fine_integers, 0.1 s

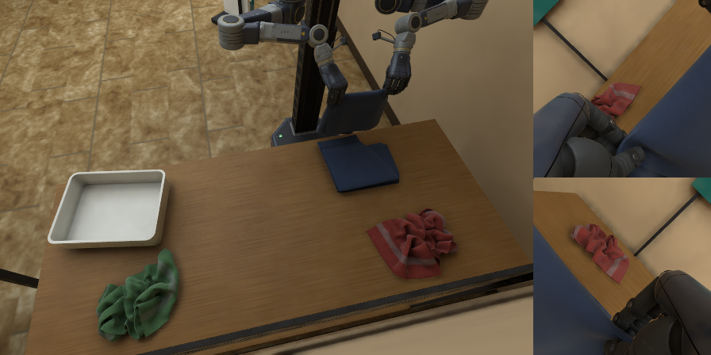R 443 -99 287, 18 6 -98, 93 32 19, 3, tips 17 35 125, 22 53 127, 3 52 127, -13 48 123, -27 49 109. L 441 106 287, 18 -7 -98, -91 36 -19, 0, tips 29 -45 122, 20 -60 127, 5 -44 123, -13 -47 122, -28 -49 109. Base. Camera 1187 -504 1079, -50 8 -86, 19 98 -1
44314,-9923,28658,17542,24566,2343,309,1698,3459,12479,2186,5340,12657,325,5197,12747,-1325,4835,12265,-2699,4872,10913,44082,10616,28658,-17011,25002,-2410,0,2889,-4539,12188,1958,-5984,12742,503,-4396,12310,-1253,-4666,12189,-2782,-4922,10922,0,0,0

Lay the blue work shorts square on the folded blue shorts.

45849,-10125,26877,17602,24640,2278,0,2015,7419,10483,1834,2816,11447,467,3733,11979,-1280,4667,12191,-2705,4866,10913,45641,10620,26985,-17166,24989,-2304,0,2102,-7307,10673,1896,-3094,11545,491,-3916,12010,-1253,-4666,12191,-2776,-4919,10922,8,8,1
